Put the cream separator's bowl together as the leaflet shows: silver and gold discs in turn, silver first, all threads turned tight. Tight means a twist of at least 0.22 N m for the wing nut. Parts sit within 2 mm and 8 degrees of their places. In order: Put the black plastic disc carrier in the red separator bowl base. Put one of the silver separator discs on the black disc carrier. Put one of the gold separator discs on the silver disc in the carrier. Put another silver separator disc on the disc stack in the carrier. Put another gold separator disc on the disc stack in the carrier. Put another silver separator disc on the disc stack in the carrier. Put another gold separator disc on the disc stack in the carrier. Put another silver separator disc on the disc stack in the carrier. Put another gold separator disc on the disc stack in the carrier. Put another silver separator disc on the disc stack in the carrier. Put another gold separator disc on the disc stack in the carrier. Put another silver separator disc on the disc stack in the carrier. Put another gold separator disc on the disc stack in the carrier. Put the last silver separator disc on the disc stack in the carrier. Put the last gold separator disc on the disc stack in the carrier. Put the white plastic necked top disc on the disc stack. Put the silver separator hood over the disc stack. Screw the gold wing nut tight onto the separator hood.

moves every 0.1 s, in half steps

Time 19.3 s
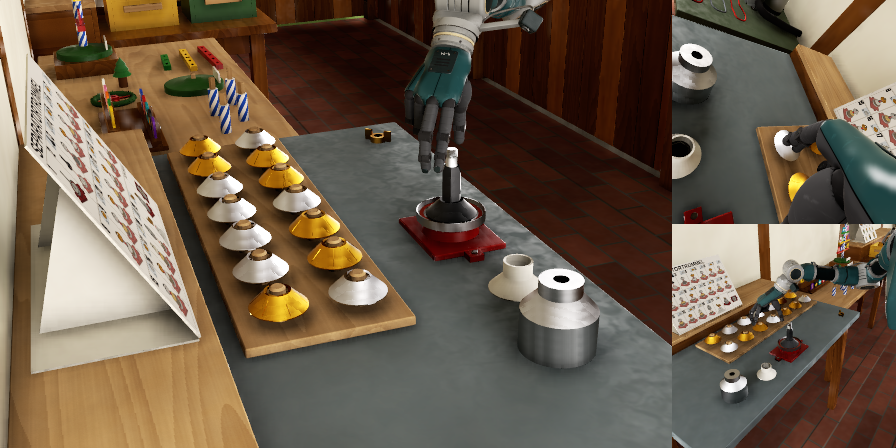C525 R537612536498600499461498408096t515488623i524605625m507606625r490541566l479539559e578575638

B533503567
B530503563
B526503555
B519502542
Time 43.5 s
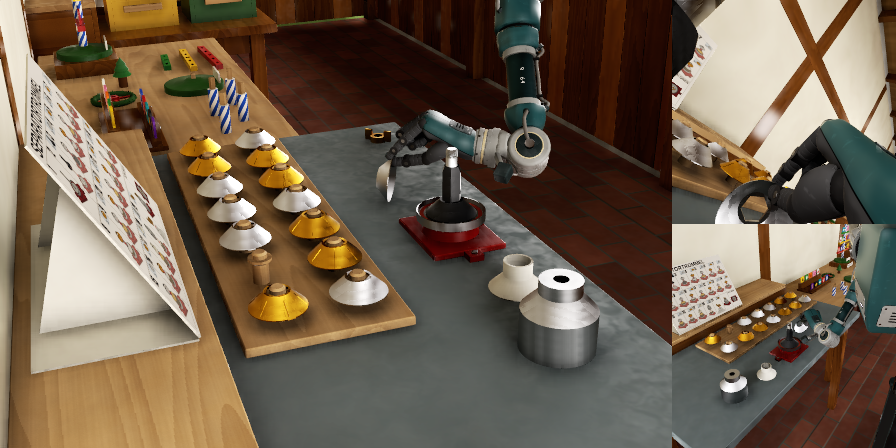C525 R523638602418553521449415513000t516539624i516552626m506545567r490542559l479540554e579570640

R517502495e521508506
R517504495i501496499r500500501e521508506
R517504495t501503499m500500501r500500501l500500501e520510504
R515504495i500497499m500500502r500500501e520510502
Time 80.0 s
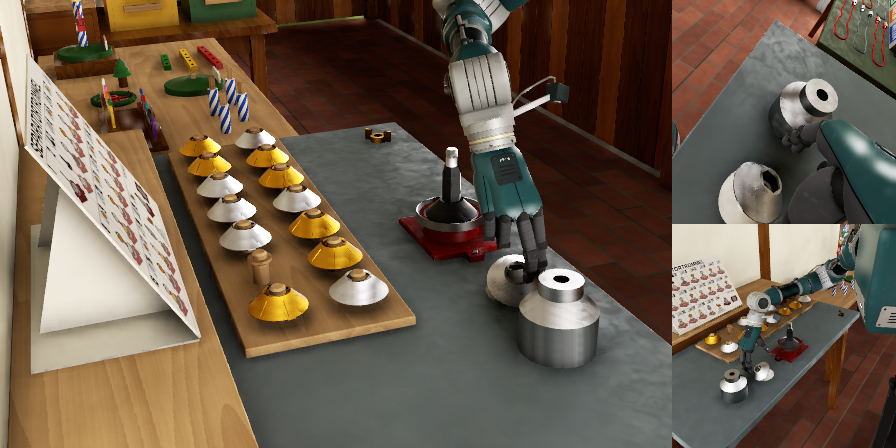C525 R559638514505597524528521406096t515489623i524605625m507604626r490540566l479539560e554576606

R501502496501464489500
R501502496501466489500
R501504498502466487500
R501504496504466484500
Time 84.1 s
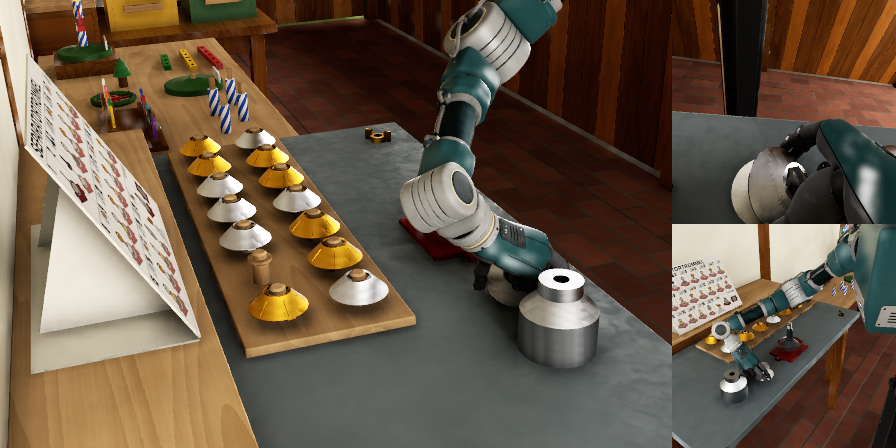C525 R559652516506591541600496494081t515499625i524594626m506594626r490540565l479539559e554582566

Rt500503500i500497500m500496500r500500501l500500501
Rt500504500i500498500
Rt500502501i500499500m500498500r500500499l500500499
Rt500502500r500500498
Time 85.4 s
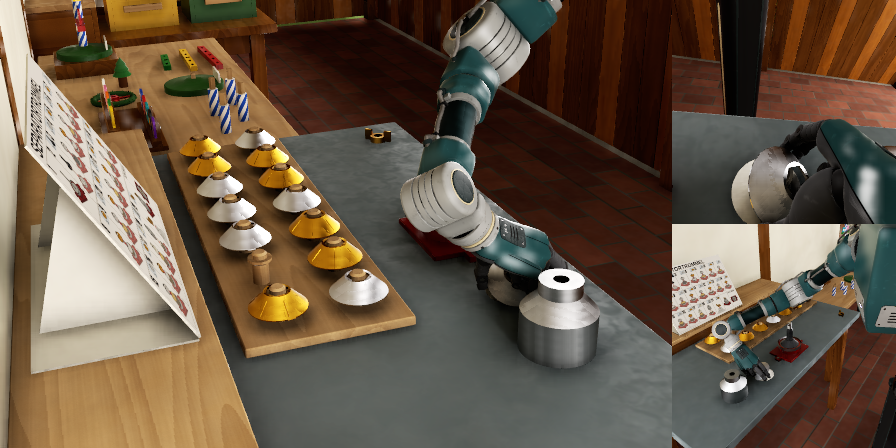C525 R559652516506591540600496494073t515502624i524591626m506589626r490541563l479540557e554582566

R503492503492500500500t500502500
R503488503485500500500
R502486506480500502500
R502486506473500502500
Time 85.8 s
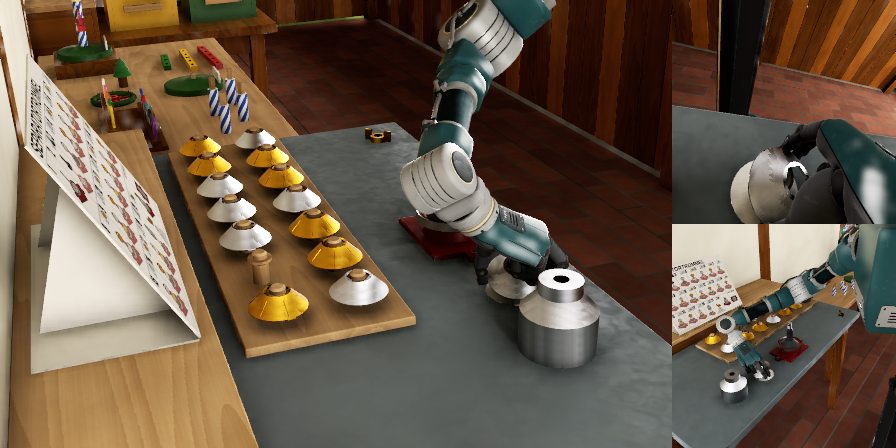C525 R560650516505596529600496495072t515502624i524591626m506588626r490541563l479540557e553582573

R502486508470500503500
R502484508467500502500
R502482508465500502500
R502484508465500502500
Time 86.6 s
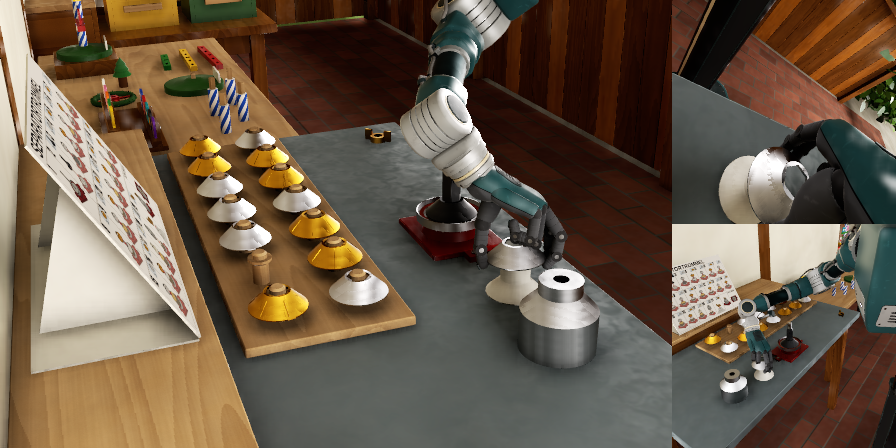C525 R559644517503599485600497497072t515503624i524591626m506588626r490541563l479540557e553578597

R502494501494500500500
hold
hold
hold
R502486499503500503500
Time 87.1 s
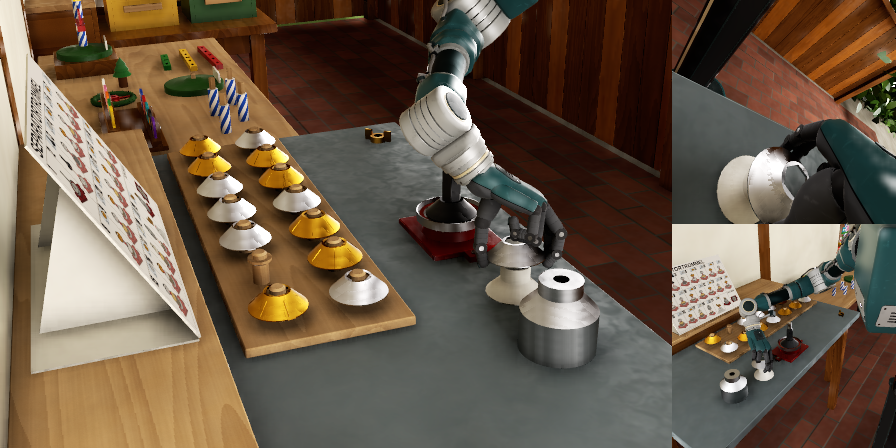C525 R559644517503599484600496497072t515503624i524591626m506588626r490541563l479540557e553578598

R504472499508502506500
R504460499512508507500
R506456498512516505500
R503460497507526504500t500503500m500499499
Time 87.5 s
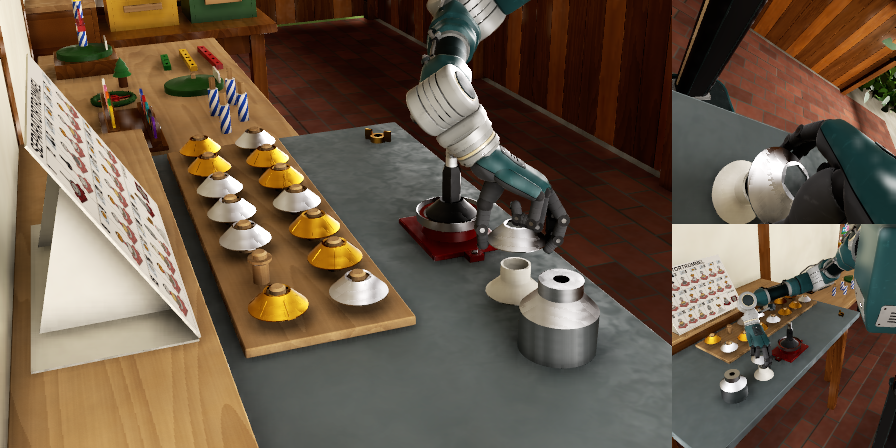C525 R559637517499599490600501492072t515503624i524591626m506588626r490541563l479540557e551575599

R502468499502534501500
R502470506500536500500
R501470510498536501500m500499500
R501476510498538501500t501501500
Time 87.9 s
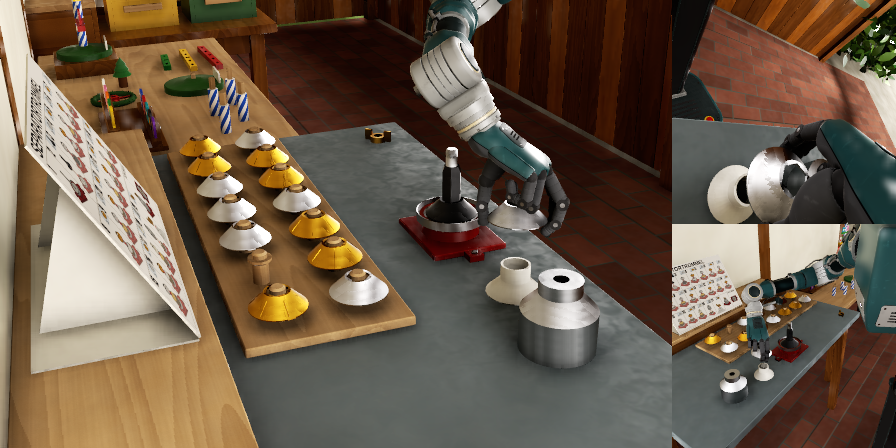C525 R559630518495600493594502465071t515503624i524591626m506587625r490541563l479540557e551571606

R499484511500538500500
R496486516500538500500r500500501l500500501
R496486520500538500500m500501500
R496484522499538502500i500499500
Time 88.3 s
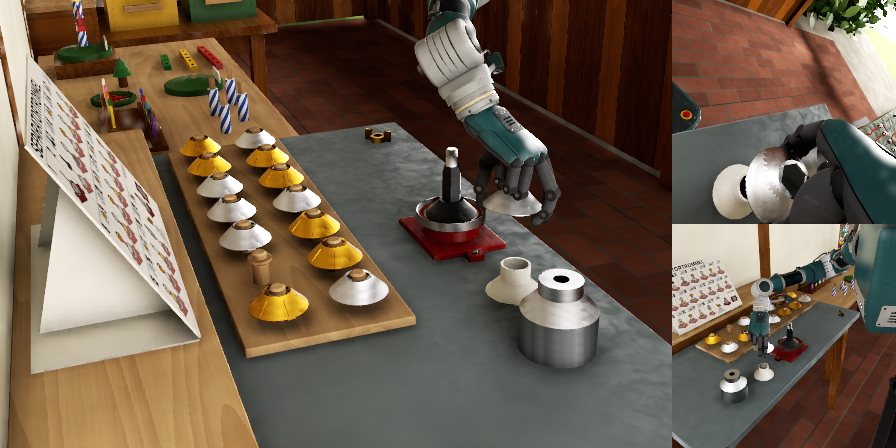C525 R558626522494600495580502439071t516503624i524591626m506587625r490541563l479540557e552565616

R496484522499538502500t500501500r500500501
R496484520500538500500
R494486521500538500500
R494486521498536501500
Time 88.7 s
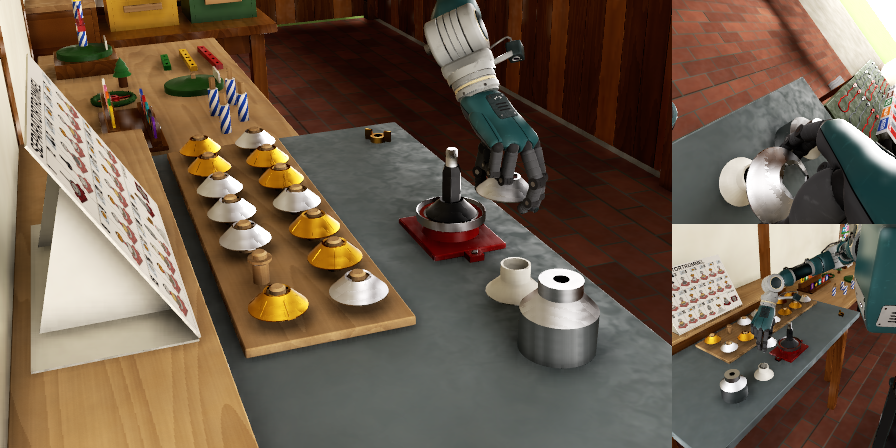C525 R556623527492600497559502419072t516502624i524591625m506588625r490541564l479540558e553555625

R496484522498536501500
R496484522501538502500l500499501
R496484522501538502500
R494484521500538500500
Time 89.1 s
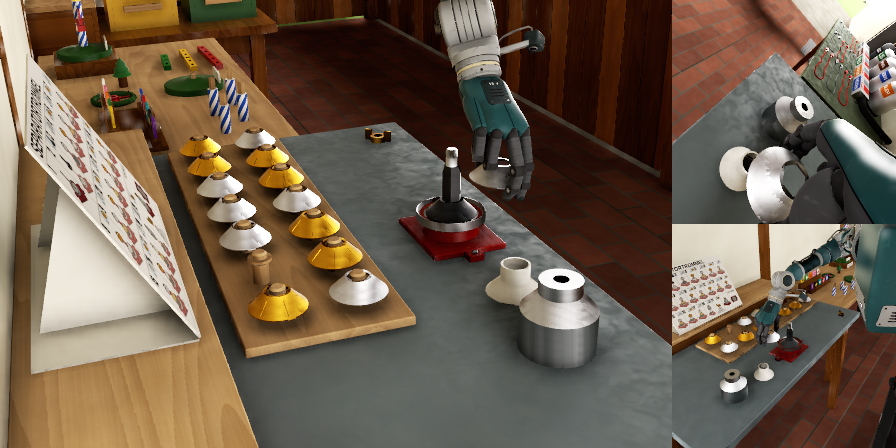C525 R554620532491600499534502406072t516502624i524591625m506588625r490541564l479539558e553543630

R494486521500538500500
R496486522500538500500
R498484521500538500500t499501500
R498486521500538500500
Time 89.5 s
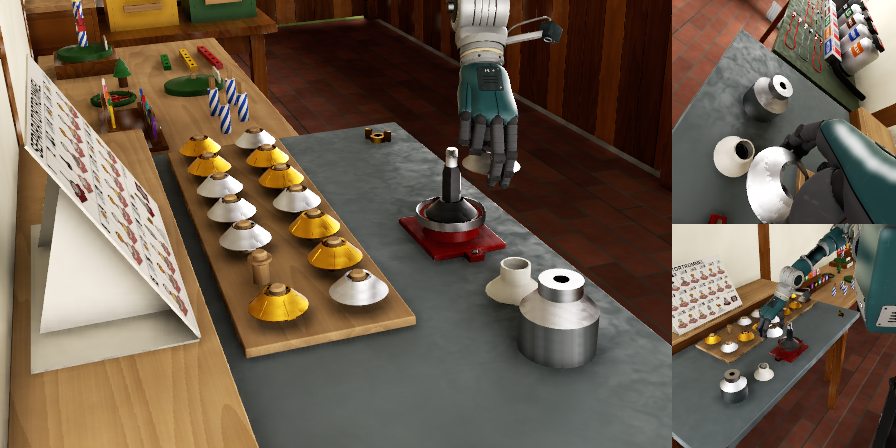C525 R553617537492600502506502400072t515502624i524591625m506588625r490541564l479539559e553530632

R496488520498538501500
R496490520498538501500
R496490520501540502500
R494490523501540502500
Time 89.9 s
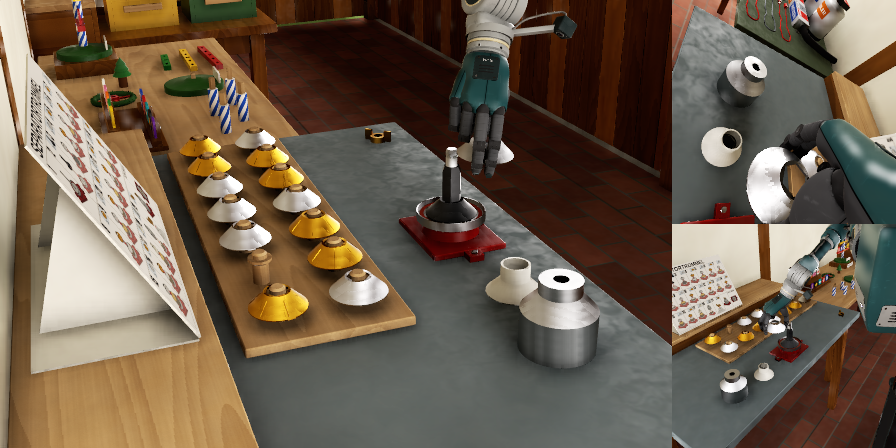C525 R551615541492600504478502403072t515502624i524591625m506588625r490541564l479539559e553521632

R492490523500538500500
R493492525500538500500t501501500
R494494527500538500500
R494494527500538500500
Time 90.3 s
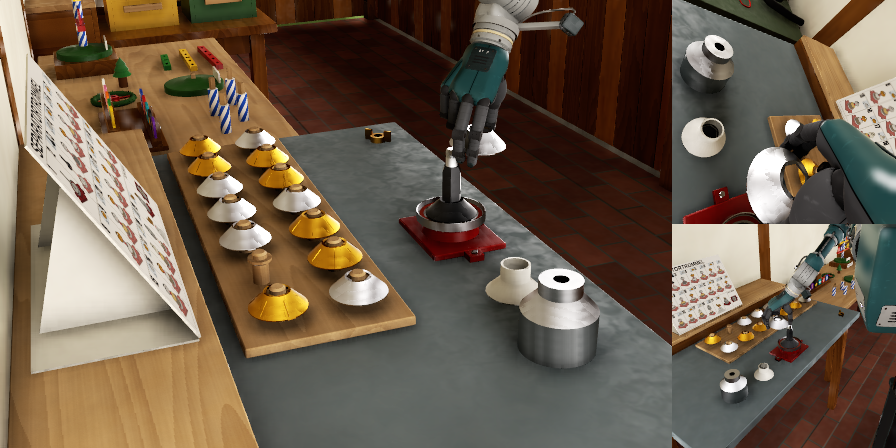C525 R549613547494600506451502413072t515502624i524591625m506588625r490541564l479539559e555517633

R493496525500538500500
R493496525501540502500
R491498526501538502500
R489500524500538500500
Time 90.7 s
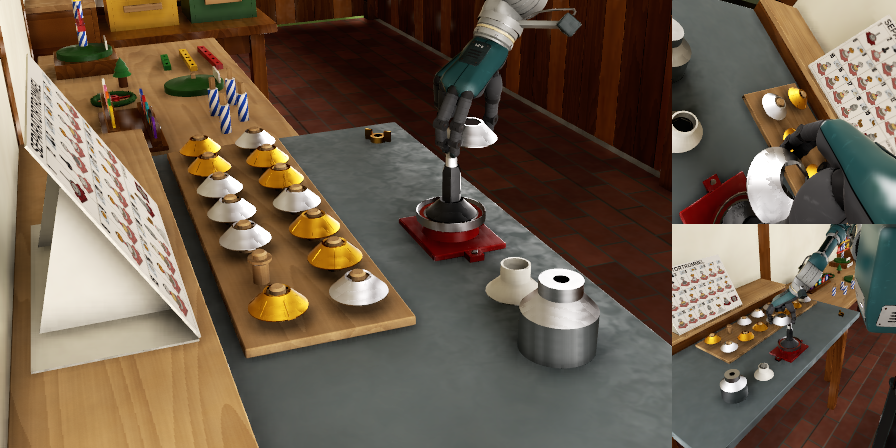C525 R547613552495600507430502428072t515502624i524591625m506588625r490541564l479539559e555516634

R485500526500538500500
R487500525501538502500
R489500524501538502500
R493500525500538500500
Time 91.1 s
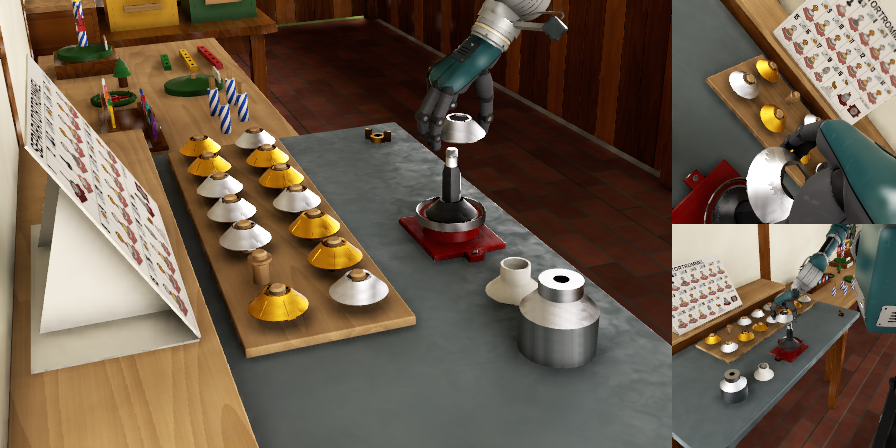C525 R543613558498600508411502454072t515502624i524591625m506588625r490541564l479539559e555517634

R497500526500538500500
R501498525501536502500
R503498524501532502500
R501500518500524500500
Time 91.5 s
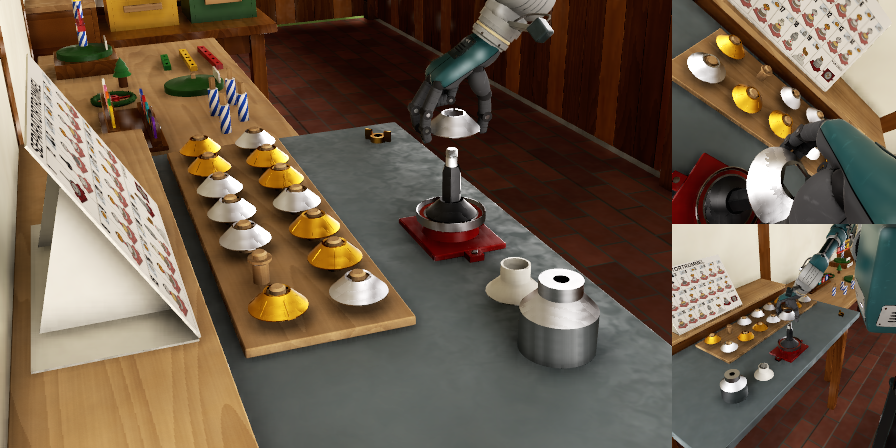C525 R543613564500600508402501480072t515502624i524591625m506588625r490541564l479539559e555519634

R501500510500516500500
R501500504502508499500t499501500
hold
hold
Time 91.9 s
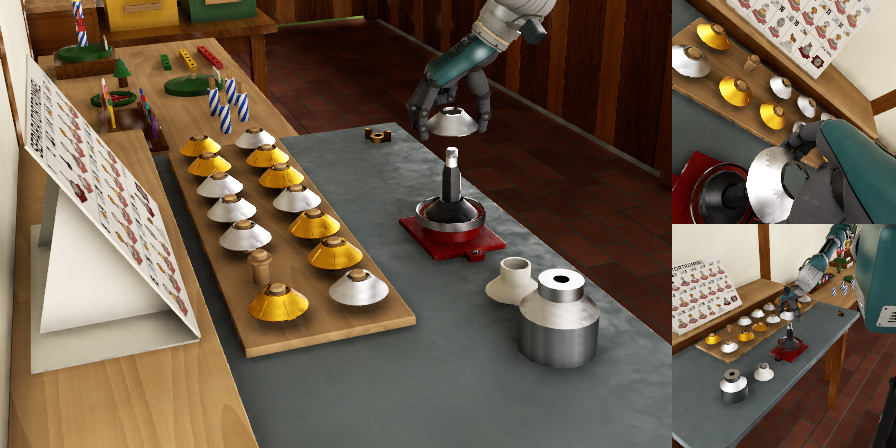C525 R542613565501600509401502487072t515502624i524591625m506588625r490541564l479539559e555520634

R504510501498500501500
R504524501496498501500
R505540503494498500500t501501501
R505552503492498500500
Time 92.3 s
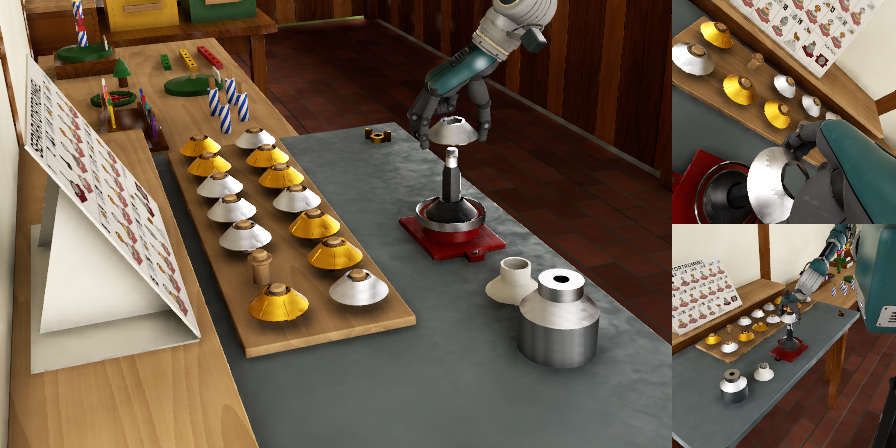C525 R543617565501600507401502486072t515502624i524591625m506588625r490541564l479539559e554523634

R505560503494498500500
R504562501t500503500m500499500
R502548499498498501500i500498500l500501499
R502534499t500503500r500500499
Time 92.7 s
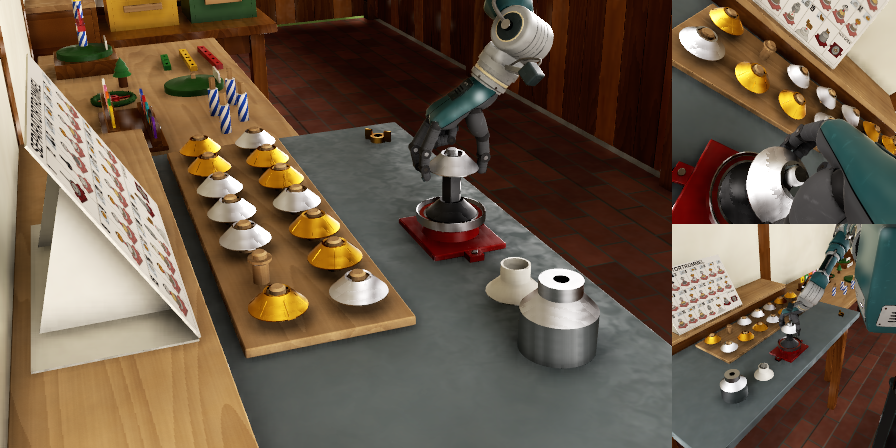C525 R543631566501600503401502485071t515503624i524591625m506587625r490541564l479539558e554532633

R502524499
R504520499l501500499
R502518499
R502520501t500501500
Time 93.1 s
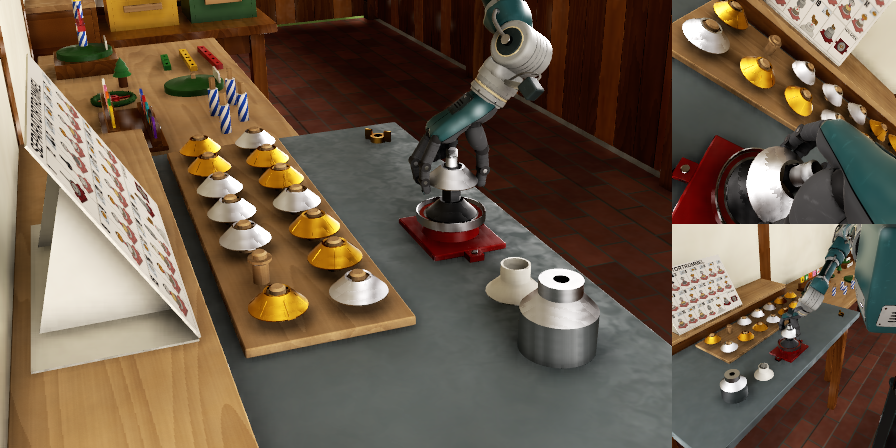C525 R543636565501600503401501485070t515504624i524591625m506587625r490541563l479540557e554536633

R502522501
R504522499l500500501
R504514499i500499500r500500501
hold
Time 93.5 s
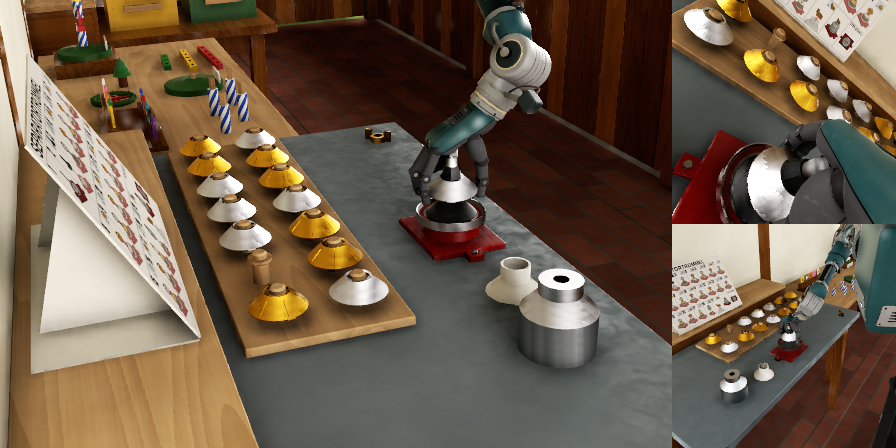C525 R543640566501600503401501485070t515504624i524590625m506587625r490541564l479540558e554540632

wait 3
Ri500499500
Rt500499500i500501500m500501500
Rt500498500i500502500m500502500
Rt500497500i500503500m500503500
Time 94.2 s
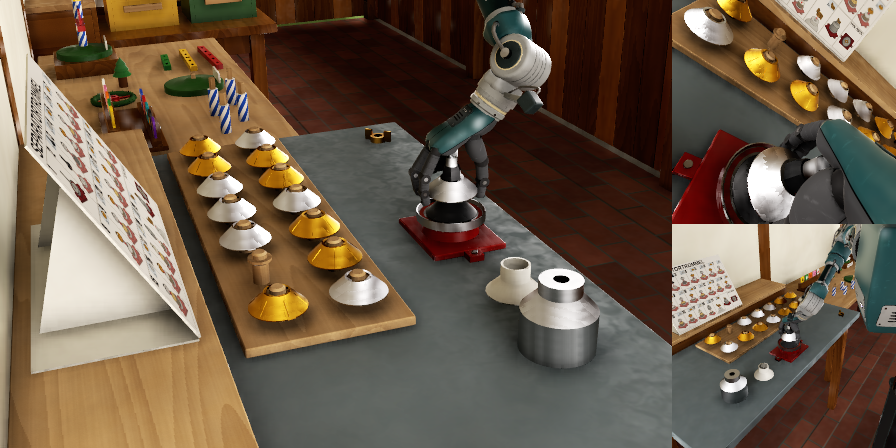C525 R543640566501600503401501485072t515503624i524592625m506588625r490541564l479540558e554540632

Rt500496500i500503500m500504500
Rt500491500i500508500m500511500
Rt500487499i500512499m500515500r500500501l500500501
Rm500514500
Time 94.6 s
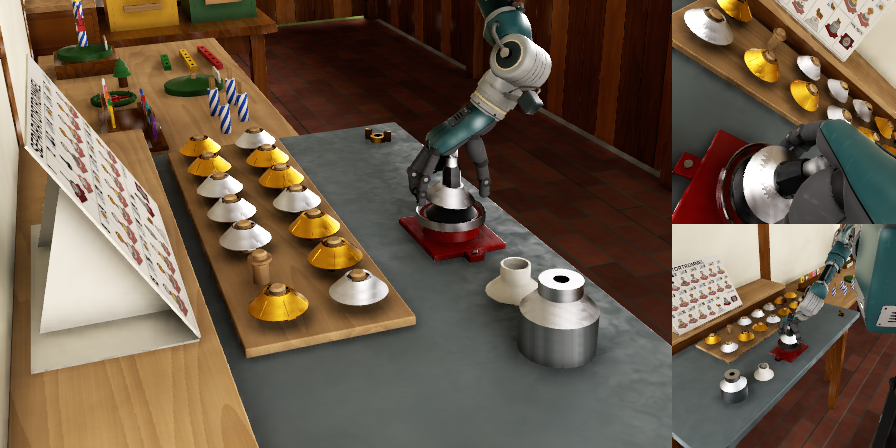C525 R543640566501600503401501485091t515494624i524601625m506598625r490541564l479540558e554540632

Rr500500501
hold
Rr500500501
hold
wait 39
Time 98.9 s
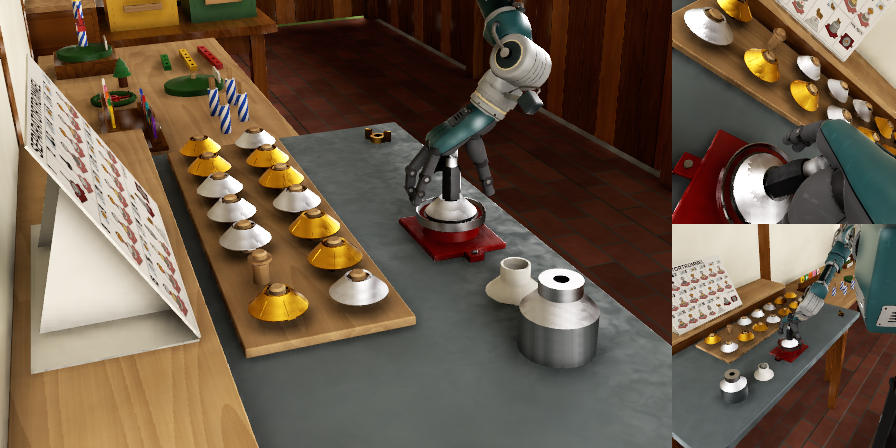C525 R543640566501600503401501485096t515488623i524606624m506606625r490541566l479540559e554540632

R502492499
R502478499500496500500
R502454499500490500500
R502426499501486502500
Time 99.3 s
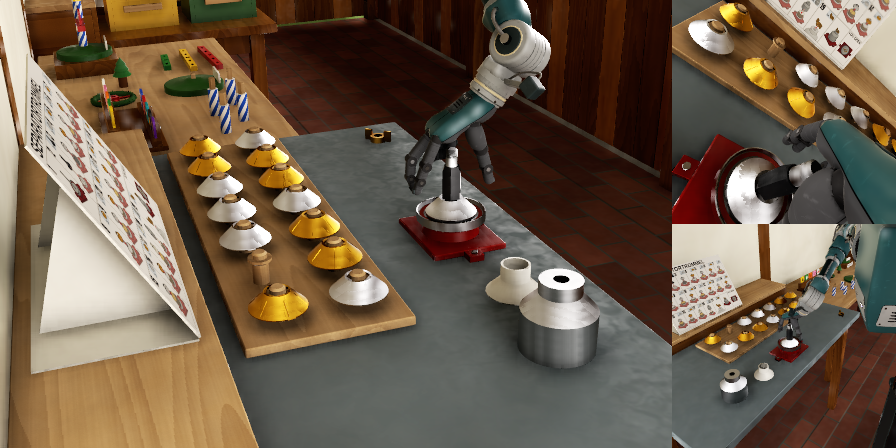C525 R543633566501600503402501480096t515488623i524606624m506606625r490541566l479540559e554534633

R496408493499482502500
R486404481498478501500
R467424462500476500500
R444458440500476500500
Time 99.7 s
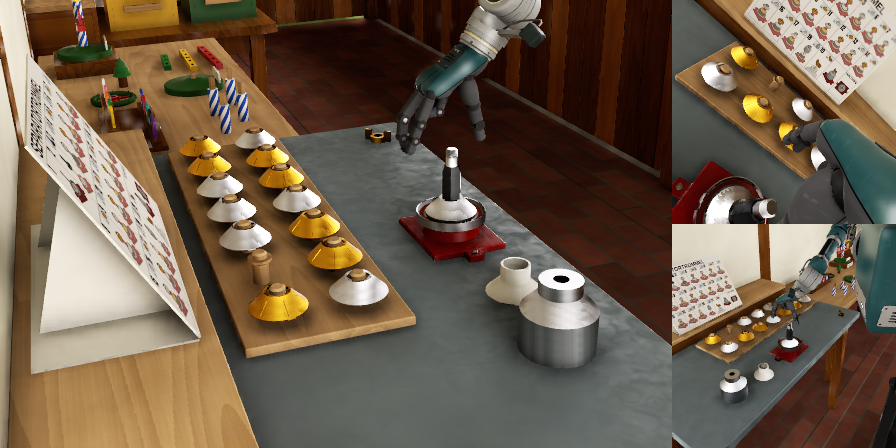C525 R538616560499600502407500464096t515488623i524606624m506606625r490541566l479540559e555516634

R430488427498478499500
R425502425498480499500
R427510424498480501500
R428516424499478502500
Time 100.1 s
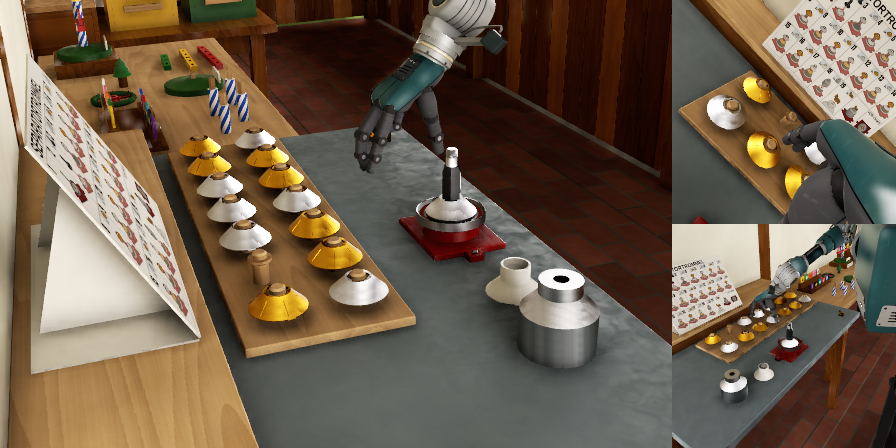C525 R521617543500600501414500450096t515488623i524606624m506606625r490541566l479540559e553531632

R431522425499478502500
R430524427499478502500
R430524427499478502500
R430524427499478502500
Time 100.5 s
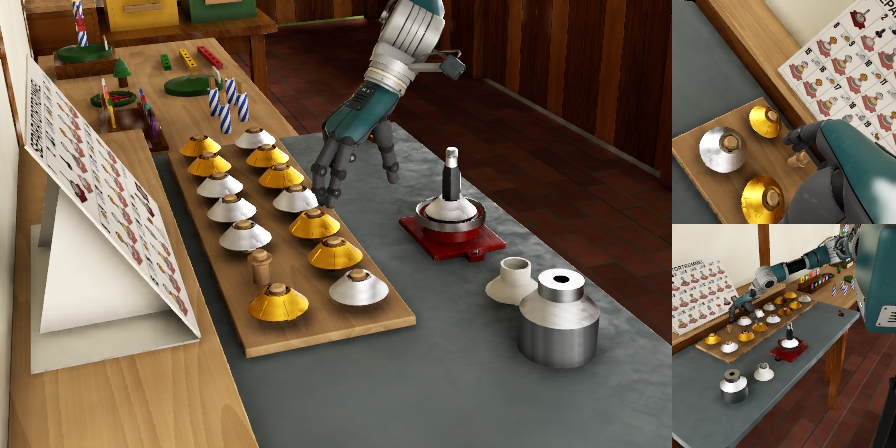C525 R507621529499600500422499438096t515488623i524606624m506606625r490541566l479540559e550552622

R430526429499480502500e480558427
R430524429499480502500e477546419
R428524430499478502500
R430524429499478502500
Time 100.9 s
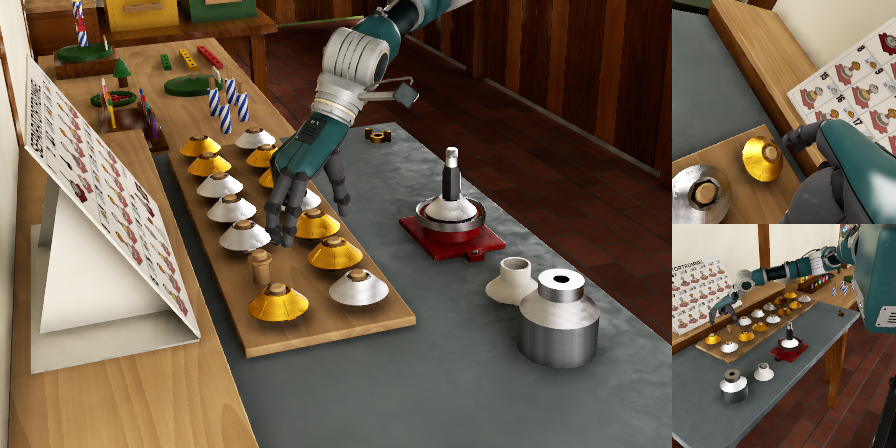C525 R489627511499600498434498424096t515488623i524606624m506606625r490541566l479540559e546563605

R436530436499480502500
R448540447499480502500
R467544466501482502500
R485540486501488502500
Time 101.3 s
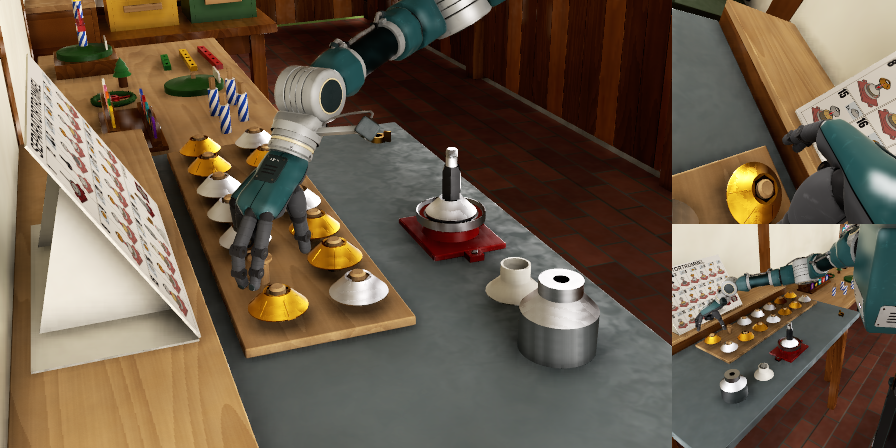C525 R479635500499600498446497416096t515488623i524606624m506606625r490541566l479540559e544568585

R498528499
R503512503
R505502503501500502500
hold
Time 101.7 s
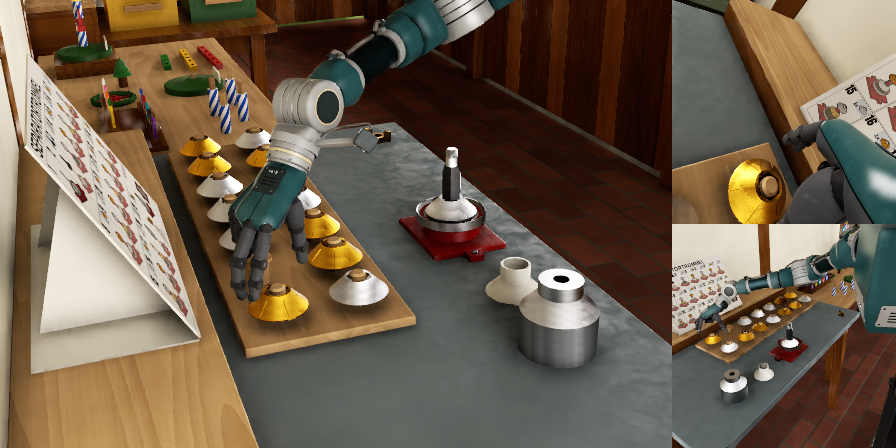C525 R479638500498600497447497415096t515488623i524606624m506606625r490541566l479540559e544570583

hold
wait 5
R504502499t500502501i500498501m500499500
R503526497t500507501i500492501m500495500
R503552495
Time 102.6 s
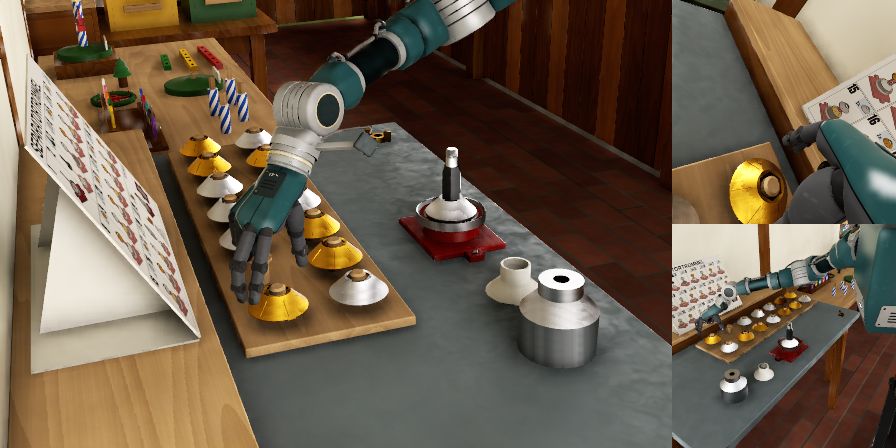C525 R479639500498600497447497415096t515489623i524605625m506606625r490541566l479540559e545571581

R503554497500502500500t500506501m500494500
R504540499t500502501i499500500m500499500
R504520501t500501501i499500500m500499500r500500498l500500499
Rm500498500r500499500l500500501
